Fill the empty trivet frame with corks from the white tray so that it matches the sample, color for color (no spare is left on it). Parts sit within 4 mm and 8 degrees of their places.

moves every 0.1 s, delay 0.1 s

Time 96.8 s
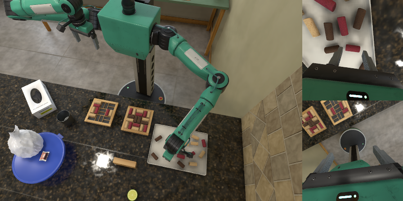C560 R419657425500600499411500545110e336627456 L529755307500600500441500419055e585676379

hold
hold
hold
L500503501500499500500
L500507500
L499509500
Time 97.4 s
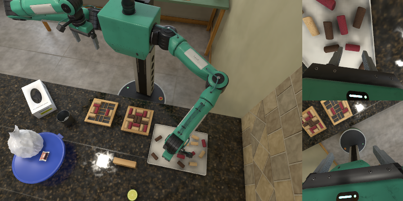C560 R419657425500600499411500545110e336627456 L529755307500600500441500419055e584676379

L499508501
L500506501
L500504501
hold
hold
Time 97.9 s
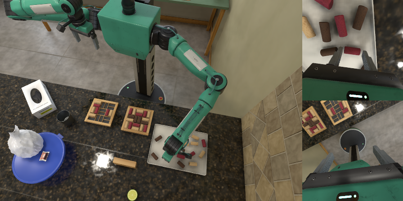C560 R419657425500600499411500545110e336627456 L529760307500600500441500419055e583678378

L500498501500500500485
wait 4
L499499502500500500494
hold
hold
hold
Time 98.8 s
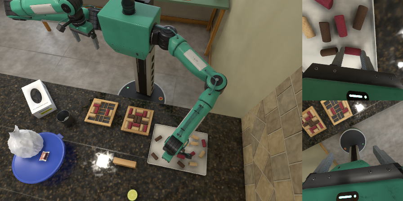C560 R419657425500600499411500545110e336627456 L529760307500600500441500419044e583678378

L500492501500499500506
L499484502
L495474504499501500500e500489499
L488467507500502500500e498485500
L474468513500505500500
L460475519500509499500
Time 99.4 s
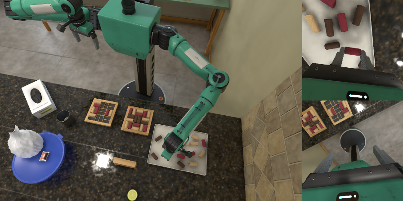C560 R419657425500600499411500545110e336627456 L527750308499600500441499419044e584673379

L453481522500512499500
L451486524500513500500
L451490525500514500500e478493487
L451493525500515500500
L450494525500515500500
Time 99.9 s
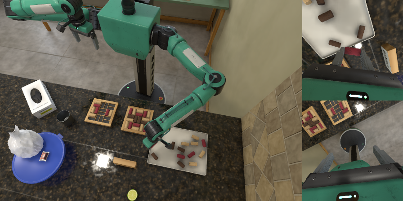C560 R419657425500600499411500545110e336627456 L502741319500600499425500434044e577670374

L449495525501514500500
L450497524501514500500e467499485
L450498524500514500500e465496486
L450498525499514500500e463497487
L450499525500515500500e461500488
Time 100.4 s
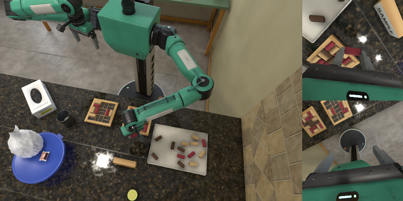C560 R419657425500600499411500545110e336627456 L475739332500600500409500458044e560668366

L450499525500515500500e459503489
L451500524500514501500e459502491
L451500524500514501500e457500493
L451500524500514500500
L450501524500514500500
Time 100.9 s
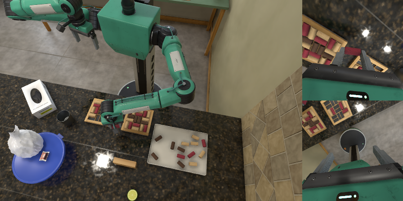C560 R419657425500600499411500545110e336627456 L448739345500600500401500484044e538668361

L451503524499514500500
L452504525499515500500e452504502
L452505524500514500500e452505504
L454508522500512501500e454509506
L458511521500509501500e458510508
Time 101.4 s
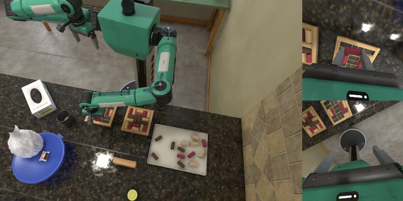C560 R419657425500600499411500545110e336627456 L421741358501600500401501512044e512670361

L469516517500506500500e466512508
L479516511
L491514505499501501500
L499510502
L502505501
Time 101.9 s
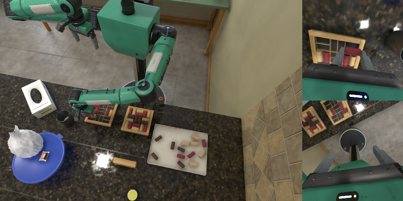C560 R418657425500600499411500545110e336627456 L405749365500600500402500521044e496675364

hold
hold
hold
hold
L502499500
L503499499
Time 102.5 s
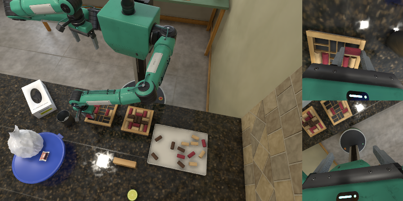C560 R419657425500600499411500545110e336627456 L405751365500600500402500522044e496676364

L503499500
hold
hold
L501503500
L501507500
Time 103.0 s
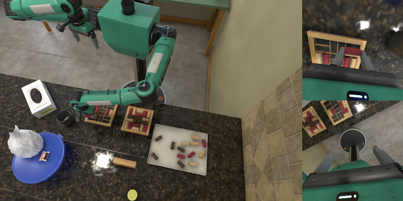C560 R419657425500600499411500545110e336627456 L405751365500600500402500522044e497676364

L501510501
L501510501
L501509501
L501507500
L501505500
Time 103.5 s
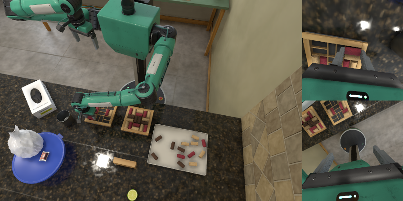C560 R419657425500600499411500545110e336627456 L405756365500600500402500522044e496679365

L501503500500500500510
L501500501500500500509
L502499501
hold
hold
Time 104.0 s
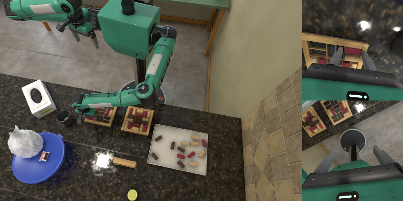C560 R419657425500600499411500545110e336627456 L405758365500600500402500522053e496680365

hold
L501493501
L502485500
L512478496e512487496
L524475492e523483493
L537478486e535488491
